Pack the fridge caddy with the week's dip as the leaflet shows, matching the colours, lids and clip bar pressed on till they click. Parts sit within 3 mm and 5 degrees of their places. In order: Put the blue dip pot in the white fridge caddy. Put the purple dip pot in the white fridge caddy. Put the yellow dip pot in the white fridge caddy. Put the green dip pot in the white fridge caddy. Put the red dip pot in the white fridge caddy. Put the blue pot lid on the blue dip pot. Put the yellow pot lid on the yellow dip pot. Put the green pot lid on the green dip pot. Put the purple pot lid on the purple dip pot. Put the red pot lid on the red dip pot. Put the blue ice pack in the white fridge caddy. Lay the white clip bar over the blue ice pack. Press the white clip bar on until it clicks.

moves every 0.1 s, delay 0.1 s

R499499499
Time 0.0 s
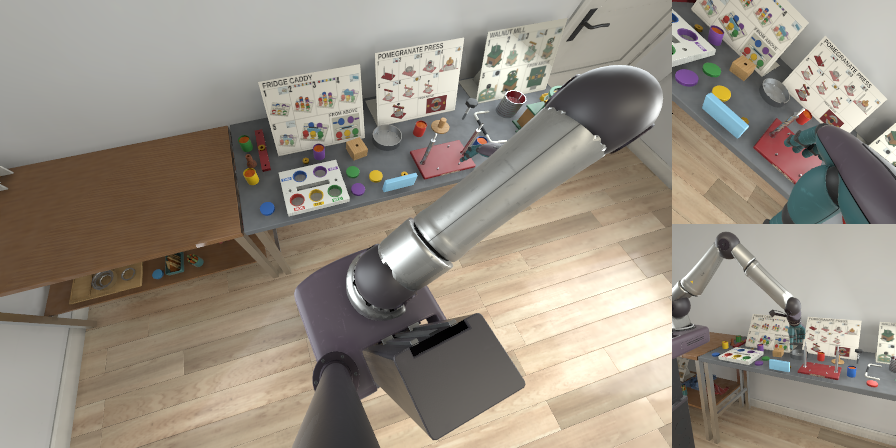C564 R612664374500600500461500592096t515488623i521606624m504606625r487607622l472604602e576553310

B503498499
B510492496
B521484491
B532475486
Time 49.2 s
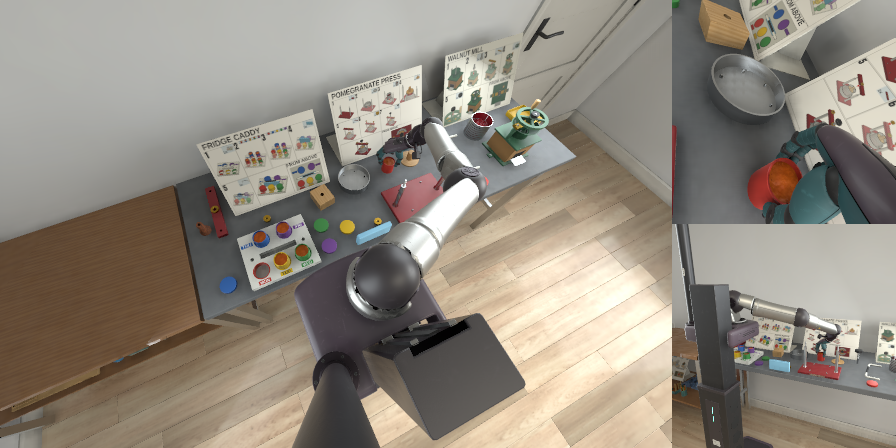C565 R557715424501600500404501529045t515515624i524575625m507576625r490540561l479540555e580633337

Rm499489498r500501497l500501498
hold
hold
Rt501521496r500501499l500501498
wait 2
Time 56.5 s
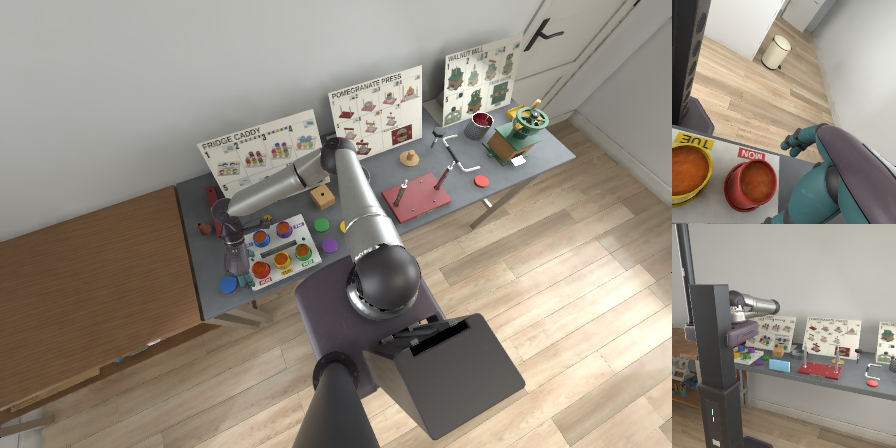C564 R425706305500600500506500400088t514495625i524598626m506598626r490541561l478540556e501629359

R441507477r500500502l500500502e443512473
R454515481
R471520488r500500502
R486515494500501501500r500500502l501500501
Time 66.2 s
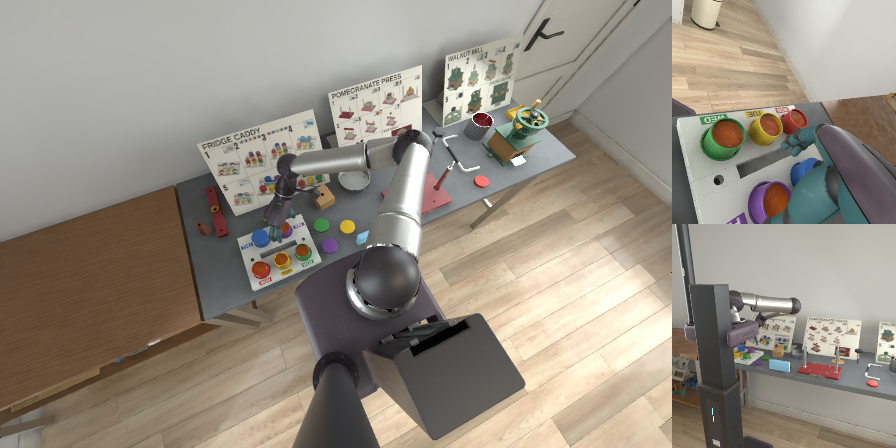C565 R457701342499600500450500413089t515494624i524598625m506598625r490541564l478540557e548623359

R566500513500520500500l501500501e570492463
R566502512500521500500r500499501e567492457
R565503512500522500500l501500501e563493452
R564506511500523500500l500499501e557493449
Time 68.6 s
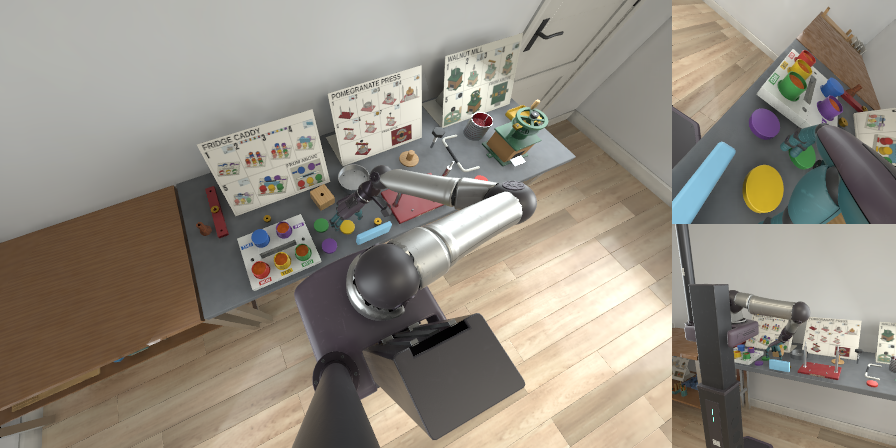C564 R510715353499600500408500461082t515498625i524595626m506595625r490540566l478539560e597622319

R499524499t500504500i500496500m500495500
R500517499t500504500i500495500m500495500
R500508499t500504500m500495500
Rt500504500i500496500m500495500
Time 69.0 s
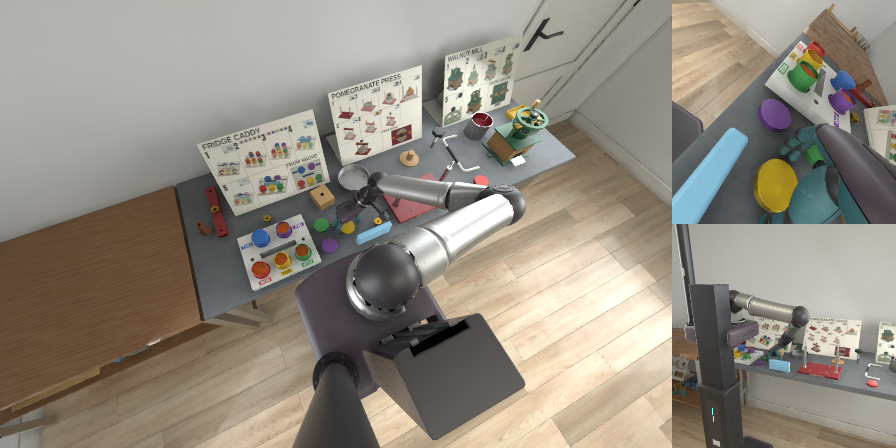C564 R510722352500600500408500460071t515503624i524589625m506589625r490540566l478539560e595627320

Rt500504500i500495500m501495500
Rt500504500i500495500m501495500
Rt500504500i500495500m500495500
Rt500504500i500495500m500495500
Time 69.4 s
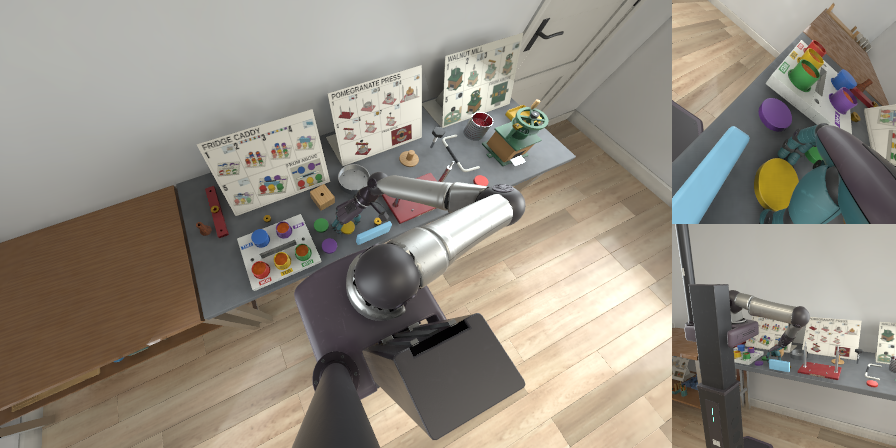C564 R510722352500600500408500460060t515508624i524583625m507583625r490540566l478539560e595628320

Rt500504500i500495500m500495500
Rt500499500i500495500m500501500
Rt500503500i500499500m500499500
Rt501513499i499496499m500495499r500501498l501501498
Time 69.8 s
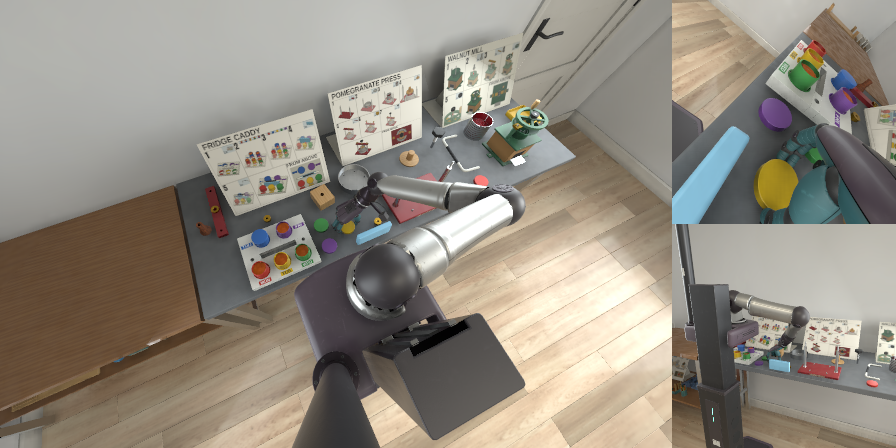C564 R510722353500600500408500460056t515509625i524579626m506580625r490540566l478539560e595628320

Rt501523497i499491499m500490498r500500497
Rt501524496i499489498m499489497r500500497l501500497
Rt501524496i499487498m499487497r500500497l500500498
Ri499486498m500486497r500500497l500500498
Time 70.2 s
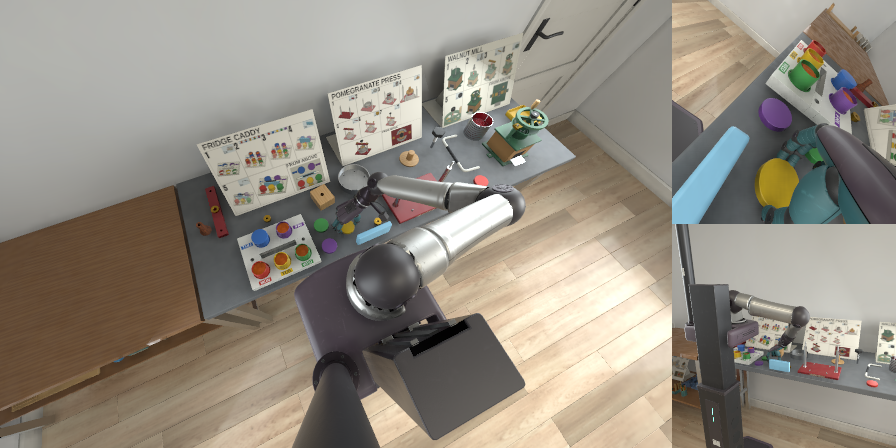C564 R510722353500600500408500460052t515512624i524579625m506580625r490540563l479539557e595628320

R499497499i499487498r500500497l501501498
R499486499t502524496m500487497r500500497l501501498
R497472497500498500500
R488458492500494500500r500501497l500500498e501476505
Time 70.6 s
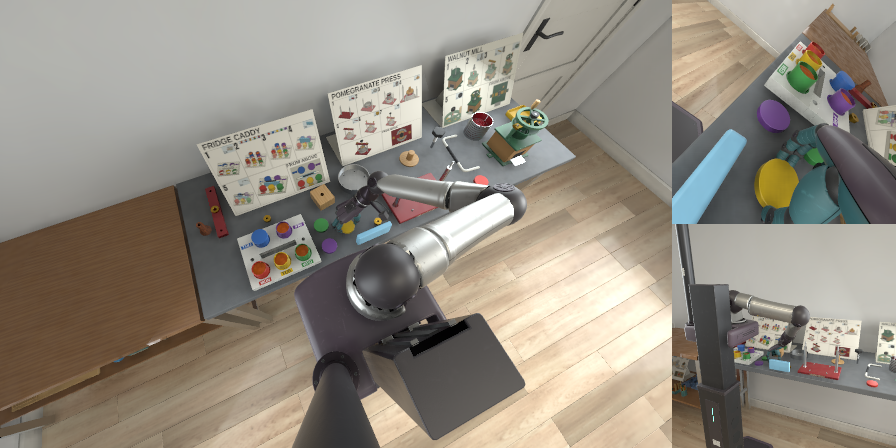C564 R510720352500600500408500460052t515511624i524578625m506579625r490540560l479540554e595627320

R477451485500489500500e496474512
R465455478500483500500l500500498e487479523
R458464473499479500500e478484533
R455476471499476500500r499501499l500501499e471492539
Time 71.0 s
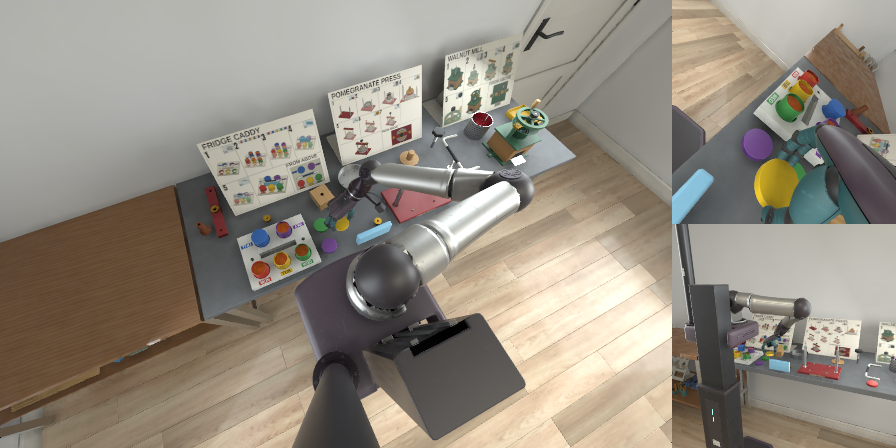C564 R501704348500600500415500448052t515511624i524578625m506579625r491541557l479540552e594618324

R454484471500476500500e464497542
R454491470500476500500e459504542
R455495471500476501500r500502499
R455497471499476501500
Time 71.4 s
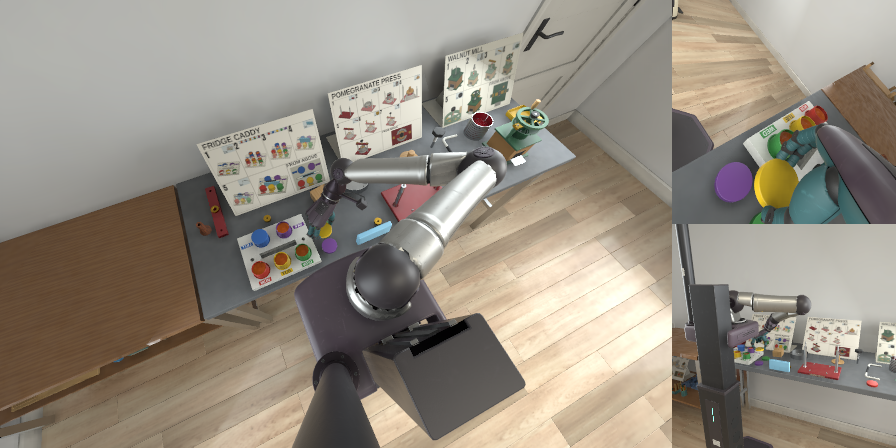C564 R486699338500600500433500425052t515511624i524578625m506579625r490542556l478541551e583616338

R455498471500476501500
R454500470500476500500e440510536
R453501469500476500500e435513532
R451502468500476500500e430515528
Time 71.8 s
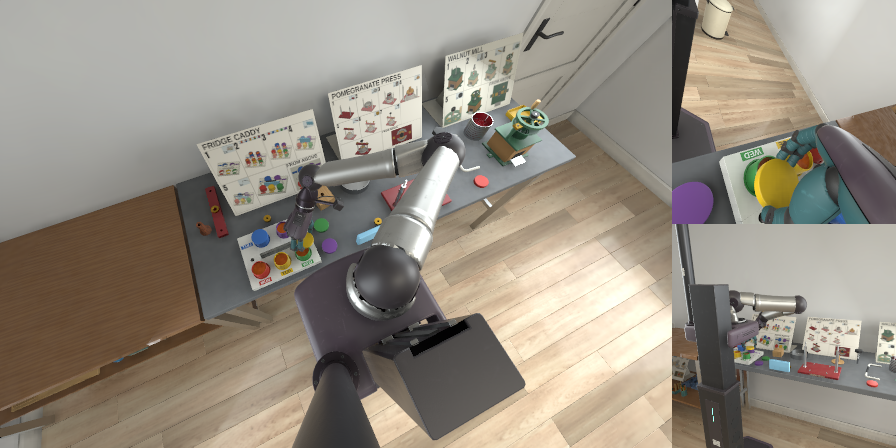C564 R470699328500600500458500409052t515511624i524578625m506579625r490543556l478541551e564619352

R451503468500477501500
R457506472500481501500
R467507478500486501500
R481506486500492500500
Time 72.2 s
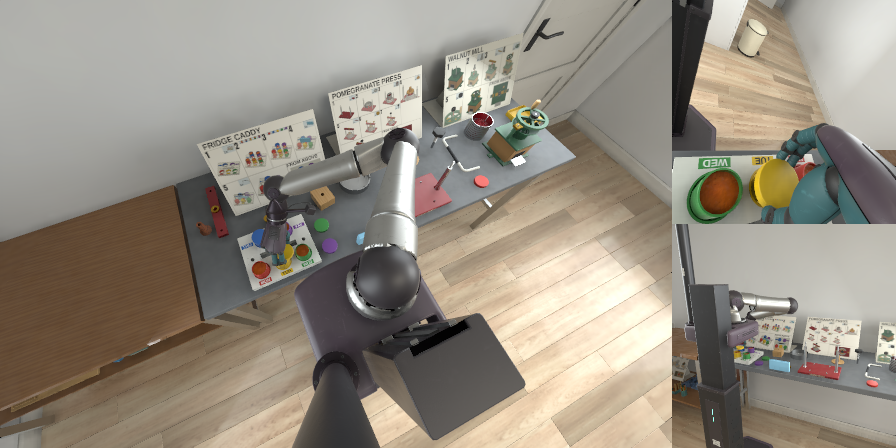C564 R454700318500600500483500402052t515512624i524578625m506579625r490543556l478541551e541623361

hold
hold
hold
hold
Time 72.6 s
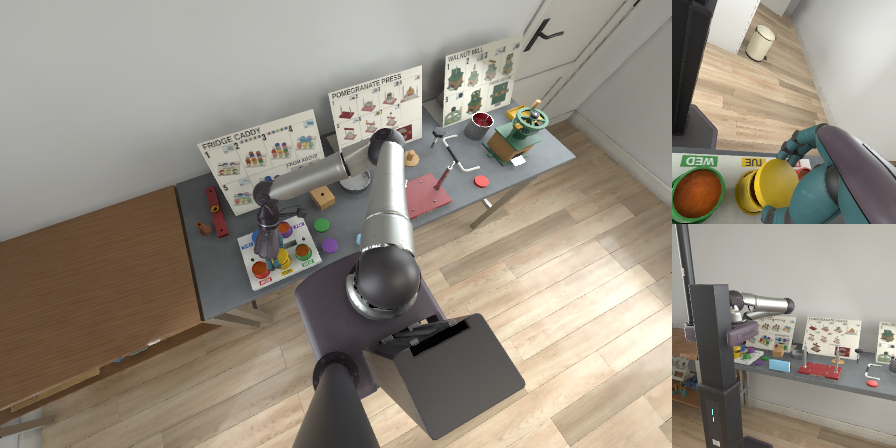C564 R450702316500600500488500401052t515512624i524578625m506579625r490543556l478541551e532624362

hold
R501499500
R502499500
hold
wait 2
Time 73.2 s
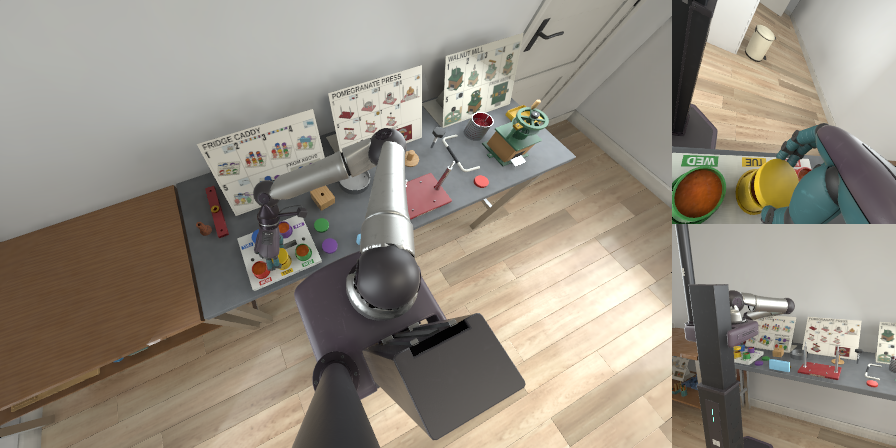C564 R450701316500600500488499401052t515512624i524578625m506579625r490543556l478541551e533624362

R502505498t503530494i498485497m500485496
R502511497501499500500t504543487i497478495m499478493
R502514497t504546486i498477495m499477493
R501513499t504547485i498476494m499476492e498509499
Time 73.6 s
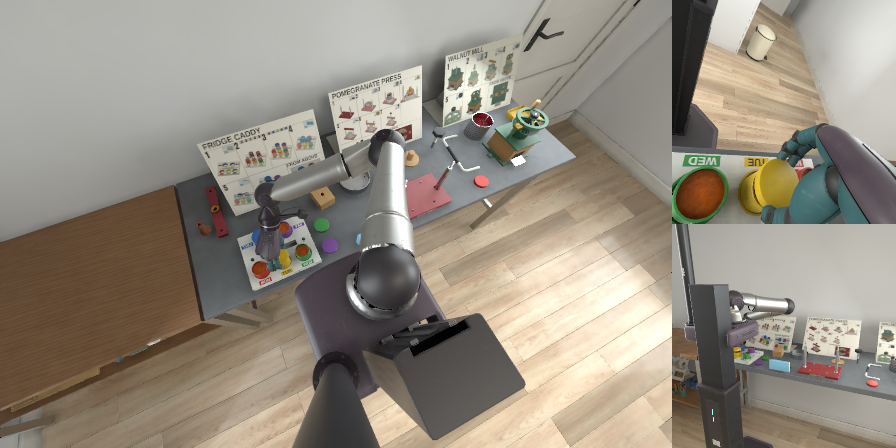C564 R451704315500600500488500401051t515512624i523578625m506579625r490543556l478541551e532625362

R501511500e501508499
R501510500e500510498
R501510499e499506499
R501510499e498506499
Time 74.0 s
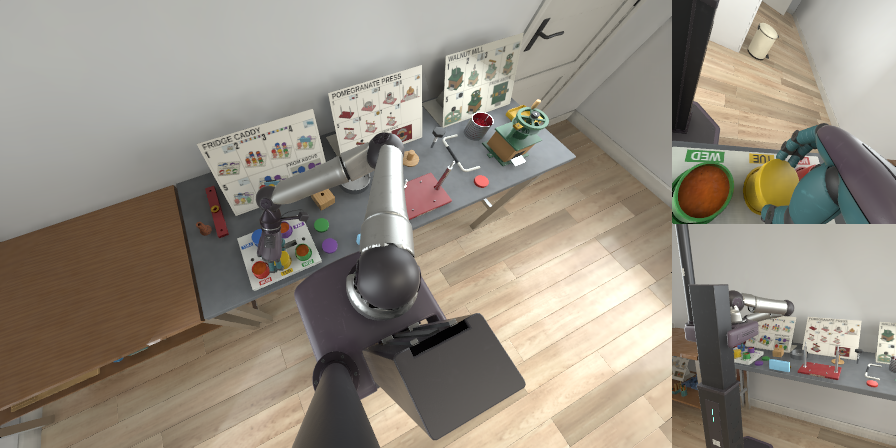C564 R451708315500600500488500401051t515512624i524578625m505579625r490543556l478541551e532628362

R501509499
R501510500
R501511500
R501512500
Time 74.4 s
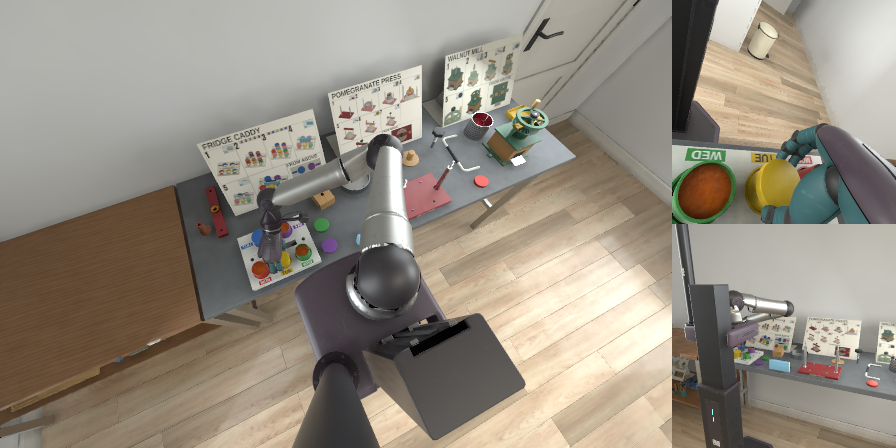C564 R451709316500600500488500401051t515512624i524577625m505578624r490543556l478541551e531629362

hold
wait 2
Rt502537491i498483497m501483496
R500507500t500513499i499494500m500494499
R500505500t500499500i500501500m500501500
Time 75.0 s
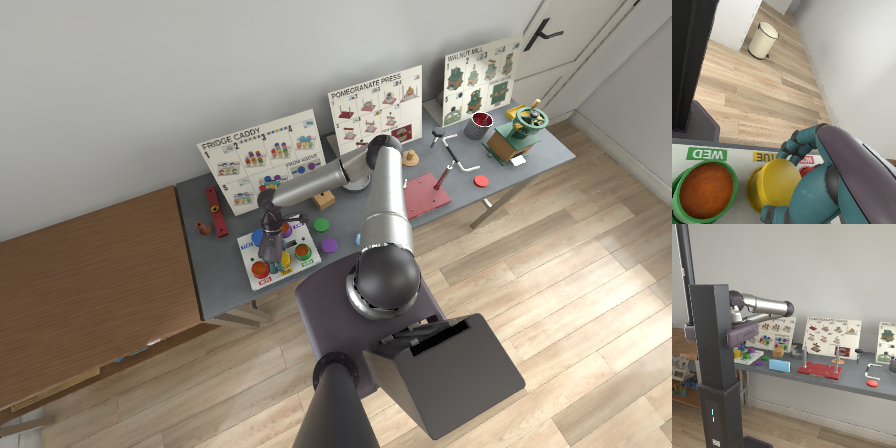C564 R451710316499600500488500401050t516512624i525576624m505578624r490543556l478541551e531629362

R500500500t500497500i500503500m500503500
R501488501t500496500i500505500m500504500
R504475503t499485499i499517500m500517501r500498504l500500503e506488501
R515471515t499484499i499521500m501520501r500499503l500499503e521483500
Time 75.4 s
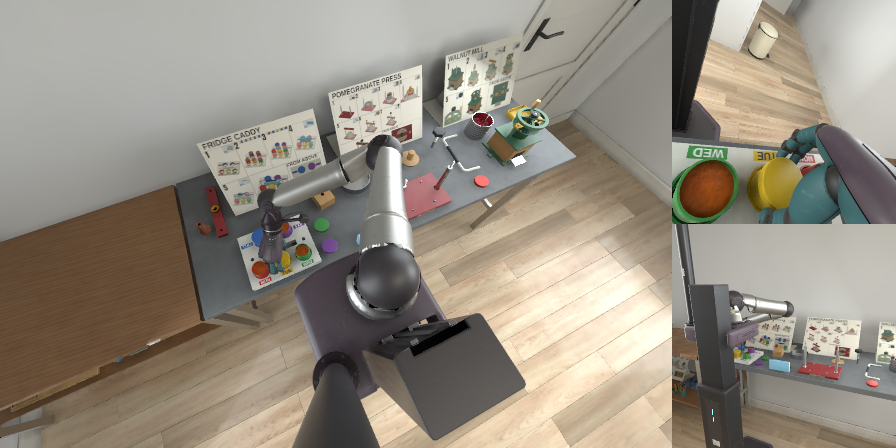C564 R451710316500600500488500401058t516508624i525580625m505582624r490543556l478541551e531629361

R526475529t500490499i499513500m501512500r500498506l501498506e533484497
R536485541t500497500r500499504e541486494
R540492546t500501500r500500504l500500503e543491491
R542497547r500500502l500500502e539492490
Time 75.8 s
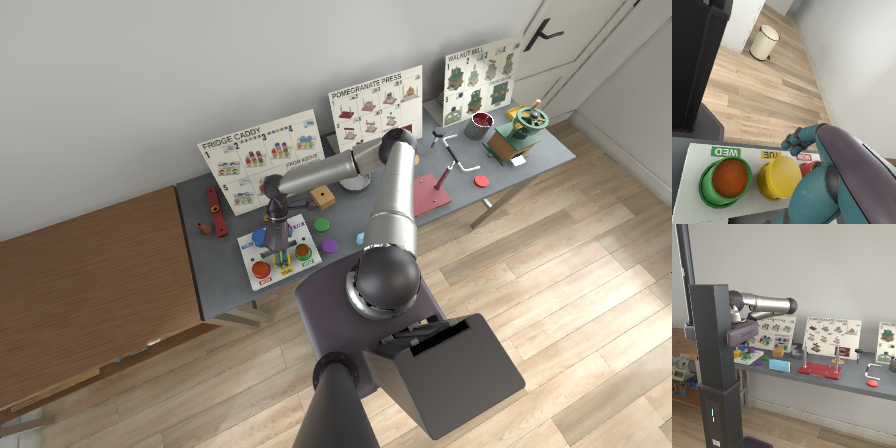C564 R458702324499600500488500401090t515494624i524599625m506599625r490541562l479539557e541623361

R542499548r500500502e536493489
R542500547r500500502e532493489
R541502547r500500502l500500501e526494490
R538512543r500499501e521500491
